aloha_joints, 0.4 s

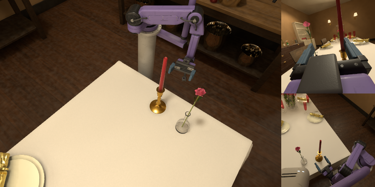R joints -6 -107 76 103 101 -111 -1, 200 351 214, 91 20 36, 21 -98 0, 94. Camera 799 574 900, -46 -36 -81, -62 78 1
[-0.112, -1.874, 1.329, 1.794, 1.765, -1.946, -0.021, 1.00]

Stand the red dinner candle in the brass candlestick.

done
